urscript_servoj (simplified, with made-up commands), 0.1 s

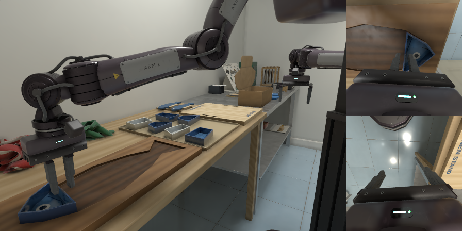R joints -11 1 0 107 13 -96 30, 392 -245 109, 0 0 -100, 68 73 0, 110. L joints -7 26 101 55 -15 -81 -52, -6 726 57, 0 0 -100, -55 84 0, 22. Torso joints 836. Base. Camera -477 589 314, 94 -24 -25, -25 -97 -3
right: servoj([-0.1897, 0.0232, 0.0005, 1.8698, 0.2306, -1.6830, 0.5290])
right: rq_move(0)
left: servoj([-0.1196, 0.4509, 1.7542, 0.9662, -0.2548, -1.4187, -0.9055])
left: rq_move(203)
set_torso([0.836])
set_base([0.000, 0.000, 0.0000])

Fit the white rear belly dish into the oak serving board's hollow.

right: servoj([-0.1888, 0.0228, 0.0012, 1.8688, 0.2304, -1.6833, 0.5283])
left: servoj([-0.0725, 0.3683, 1.7259, 1.1414, -0.2316, -1.5085, -0.8394])
set_base([0.000, 0.000, -0.0002])
